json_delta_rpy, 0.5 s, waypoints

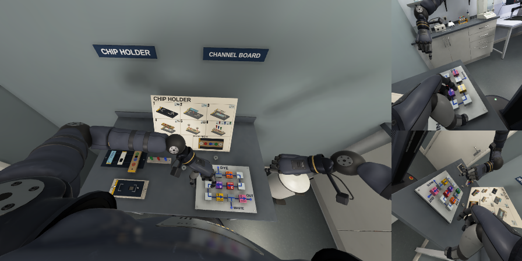R 387 -287 121, 25 5 -97, -15 99 1, 47, tips 15 4 124, 15 89 125, 7 44 74, -10 40 66, -22 39 59. L 265 15 112, -38 -7 -92, -16 99 -1, 41, tips 15 -9 124, 15 -86 125, 7 -44 71, -10 -40 62, -21 -39 57. Base. Head 12 54. Camera 121 14 698, 57 12 -81, 21 -98 0

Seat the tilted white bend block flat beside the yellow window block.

{"right": {"position": {"x": -0.1, "y": 0.4, "z": 0.1}, "rotation": {"roll": -0.1, "pitch": 0.0, "yaw": 0.0}, "thumb": {"thumb_x": 0.0, "thumb_y": 0.1, "thumb_z": 0.0}, "index": {"index_x": 0.0, "index_y": 0.2, "index_z": 0.0}, "middle": {"middle_x": 0.0, "middle_y": 0.0, "middle_z": 0.1}, "ring": {"ring_x": 0.0, "ring_y": -0.1, "ring_z": 0.0}, "little": {"little_x": 0.3, "little_y": 0.0, "little_z": -0.6}}, "left": {"position": {"x": 49.3, "y": 91.8, "z": 9.1}, "rotation": {"roll": 0.1, "pitch": 0.3, "yaw": -0.1}, "grip": 0.49, "thumb": {"thumb_x": -0.2, "thumb_y": 4.5, "thumb_z": -0.2}, "index": {"index_x": 0.1, "index_y": -3.8, "index_z": -0.2}, "middle": {"middle_x": -0.2, "middle_y": 0.1, "middle_z": 2.8}, "ring": {"ring_x": 0.0, "ring_y": 0.0, "ring_z": 3.3}, "little": {"little_x": 0.0, "little_y": -0.1, "little_z": 2.3}}, "head": {"pan": 0.0, "tilt": -0.1}}
